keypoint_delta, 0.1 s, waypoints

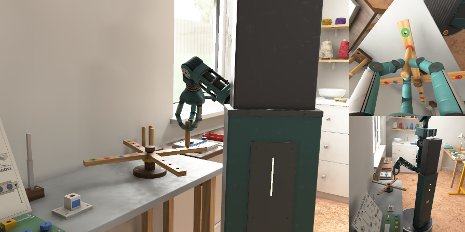R 55 246 1304, -13 99 8, -29 4 -96, 12, tips 0 -14 151, 12 7 151, -13 8 151. Base. Camera 412, 0 16 99, 100 -1 0

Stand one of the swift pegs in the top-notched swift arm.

R501506499496501491502500512t500519489i475485482m525485482 B500500500
